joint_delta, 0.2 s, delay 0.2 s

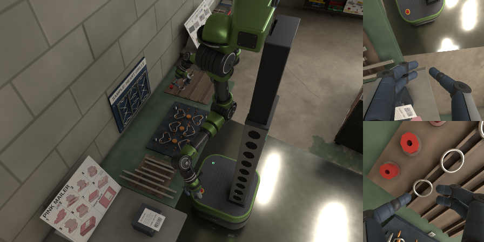R joints 21 7 65 43 -64 92, 492 -311 842, 0 0 -100, -65 -76 0, 44, tips 0 -31 130, 12 30 131, -12 30 131. L joints 76 -22 106 -40 -82 -91, 71 471 919, 0 0 -100, -94 34 0, 22, tips 0 20 146, 12 -19 147, -12 -19 147. Torso joints 833. Base. Camera -174 1029 2211, 29 -58 -76, -91 -42 -4

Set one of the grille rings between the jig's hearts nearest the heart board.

R499514451512526473499t500500499i500499500m500499500 L500500500500500500501t500500500i500500500m500500500 B500500500
